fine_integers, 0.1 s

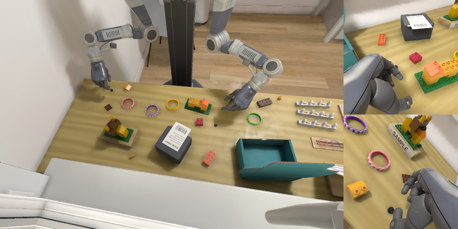R 339 -324 814, -1 3 -100, 96 30 0, 18, tips 17 23 106, 17 67 107, 7 44 74, -10 40 66, -21 39 59. L 393 277 820, -13 -55 -82, -97 24 -1, 23, tips 16 -20 124, 15 -74 126, 6 -43 74, -10 -40 66, -21 -39 59. Base. Camera 869 148 1521, -48 -14 -87, -16 98 -7
33899,-32386,81362,-18461,-25028,-303,1757,1670,2303,10648,1721,6738,10746,661,4381,7370,-979,4006,6561,-2094,3940,5928,39285,27666,82023,16107,-20688,5143,2329,1561,-2020,12420,1542,-7366,12574,602,-4332,7429,-1017,-4025,6586,-2126,-3892,5935,0,0,0

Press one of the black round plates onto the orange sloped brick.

33772,-33577,80122,-18319,-25528,42,107,1770,3703,10148,1921,5438,10146,661,4381,7070,-979,4006,6261,-2094,3940,5728,39289,27679,82014,16107,-20685,5138,2288,1546,-2031,12421,1535,-7323,12573,598,-4346,7454,-1025,-4031,6544,-2165,-3885,5928,-8,-1,-1
